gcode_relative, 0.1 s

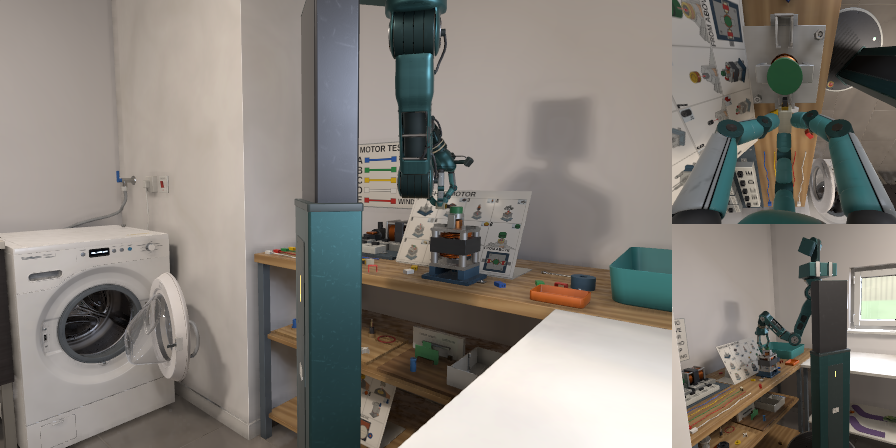R 297 311 235, 0 0 -100, -99 -13 0, 15, tips 0 -15 152, 15 9 152, -13 7 152. Base. Camera -283 -900 296, 20 97 -10, 98 -20 0

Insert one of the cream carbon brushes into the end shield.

G91 G1 X0.0 Y0.5 Z0.1 A0.0 B0.0 C0.0 S0.6
M100 (index) -0.1 0.0 -0.9
